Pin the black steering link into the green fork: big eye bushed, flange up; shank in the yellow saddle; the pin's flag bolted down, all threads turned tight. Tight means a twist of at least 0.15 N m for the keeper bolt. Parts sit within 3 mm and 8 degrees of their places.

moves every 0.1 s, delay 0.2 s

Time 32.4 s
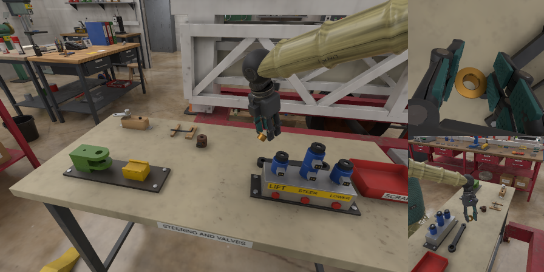C533 R555584387534592518546500411040e601489285

R522496489503514489500
R522497490503514488500
R522498489502514488500
R522500488501514488500
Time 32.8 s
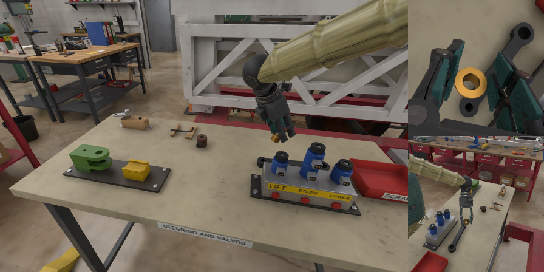C533 R565583383552585514526500404040e593483281

R522501489501514488500
R522503489500514488500
R521505489500514488500
R520507489499514488500
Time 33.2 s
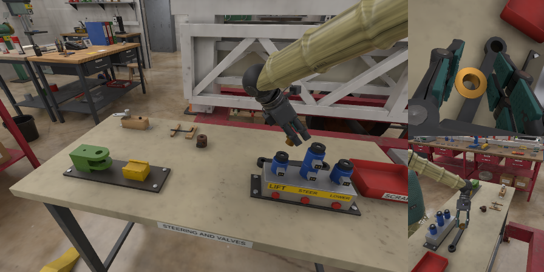C533 R575583378567574504506500400040e583480282

R519510490499514488500
R516514492498514489500
R513517493497514489500
R507515495498511491500
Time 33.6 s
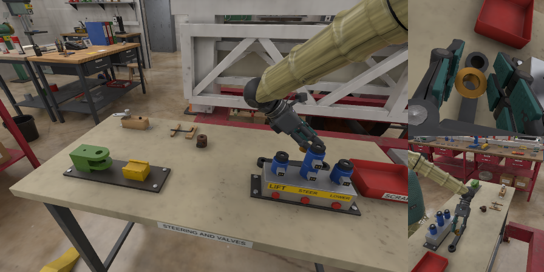C533 R584586374578561488485500401040e574482287

R502511498498507494500
R500504499499503497500
hold
hold
